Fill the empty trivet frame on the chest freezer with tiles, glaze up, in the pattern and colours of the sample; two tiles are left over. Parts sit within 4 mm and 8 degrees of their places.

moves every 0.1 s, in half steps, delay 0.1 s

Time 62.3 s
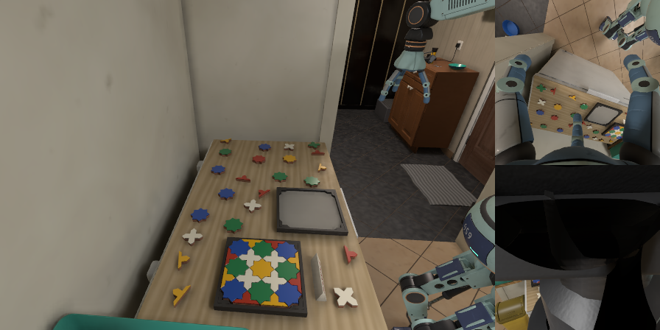C532 R637577488500600500480500402142t500418647i571541647m429541647e674496411

hold
R500494500
R498478499e500480500
R497462501e502460501
R496450502e502448501
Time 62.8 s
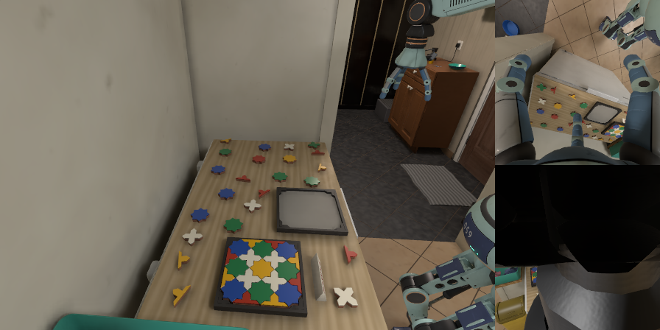C532 R637573487500600500480500402142t500418647i571541647m429541647e674495411

R497450501499500502500e502448501
R500454500e503450502
R500460500e502452504
R500474500501500498500e501454505
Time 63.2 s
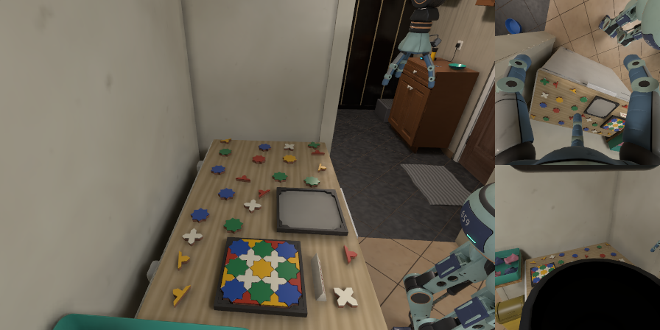C532 R636562488499600500480499402142t500418647i571541647m429541647e674484411

R503488499e501466505
R503502499499500497500
hold
hold
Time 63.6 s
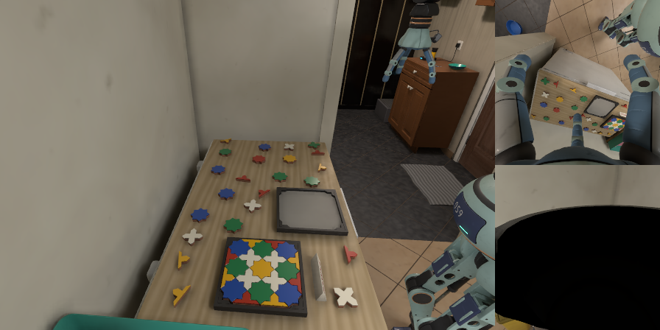C532 R636561488501600500480500402142t500418647i571541647m429541647e674477412

hold
hold
B504502501
B512508504
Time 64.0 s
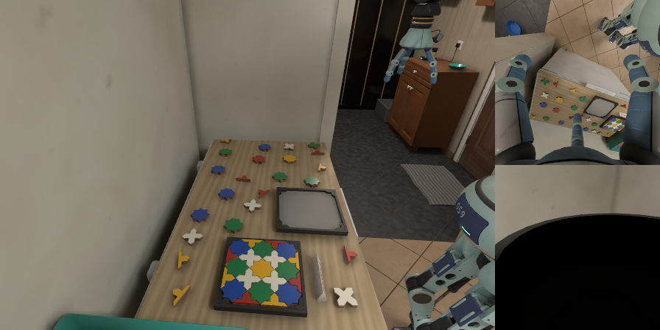C532 R637560487500600500480500402142t500418647i571541647m429541647e674477412

B521516508
B531523511
B538528514
B544531516
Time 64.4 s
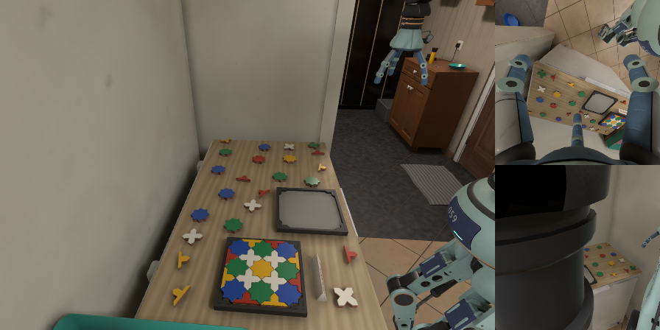C532 R623560481500600500482500402142t500418647i571541647m429541647e665477408

B546533516
B546533516
B543532516
B538528515
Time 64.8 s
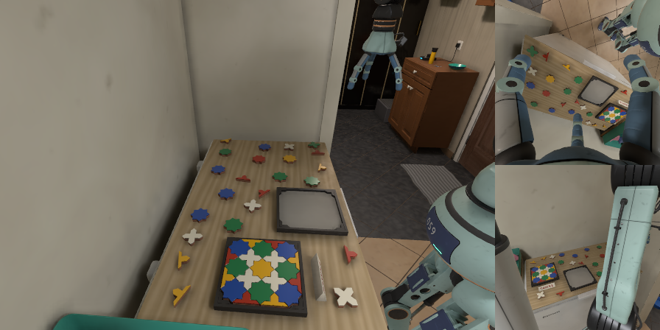C532 R596560467500600500487500401142t500418647i571541647m429541647e642477397

B532523512
B524517509
B514510505
hold
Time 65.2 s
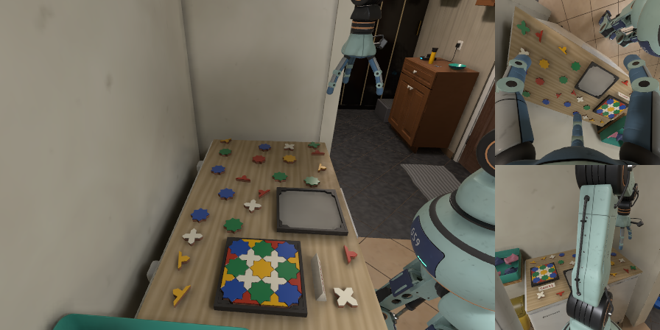C532 R579560457501600500491500400142t500418647i571541647m429541647e626477388

hold
hold
hold
hold
